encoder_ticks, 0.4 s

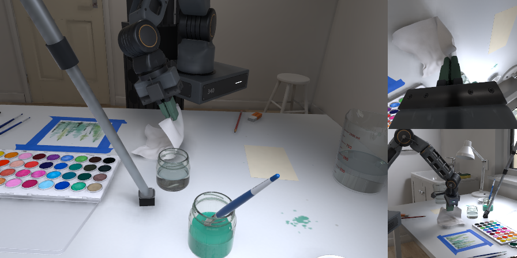R joints 66 33 108 32 49 -35, 301 -354 88, 33 24 -91, 74 54 41, 2. Torso joints 435. Camera 759 -800 358, -59 68 -43, 74 67 5
2796,2425,3282,2412,2600,1646,2,435

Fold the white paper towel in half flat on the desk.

2883,2486,3234,2463,2674,1532,3,435
